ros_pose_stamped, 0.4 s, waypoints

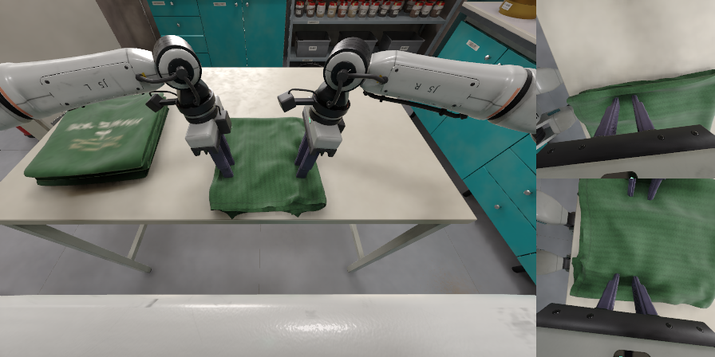R 459 -86 824, 0 14 -99, 100 3 1, 30. L 458 103 826, -1 -14 -99, 100 2 -1, 30. Base. Head 0 55. Camera 142 0 1225, 58 0 -82, 0 -100 0
right_pose: {position: {x: 0.4588, y: -0.0864, z: 0.8241}, orientation: {x: -0.696, y: -0.715, z: -0.051, w: 0.047}}
right_gripper: {position: 0.0303}
left_pose: {position: {x: 0.4582, y: 0.1033, z: 0.8264}, orientation: {x: 0.698, y: 0.712, z: -0.052, w: 0.046}}
left_gripper: {position: 0.0296}
base: {forward: 0.0000, left: 0.0000, turn_left: 0.000}
head: {pan: -0.001, tilt: 0.958}

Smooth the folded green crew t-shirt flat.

right_pose: {position: {x: 0.4405, y: -0.0862, z: 0.8213}, orientation: {x: -0.695, y: -0.715, z: -0.050, w: 0.048}}
left_pose: {position: {x: 0.4408, y: 0.1040, z: 0.8237}, orientation: {x: 0.698, y: 0.713, z: -0.053, w: 0.045}}
base: {forward: 0.0001, left: 0.0000, turn_left: 0.000}
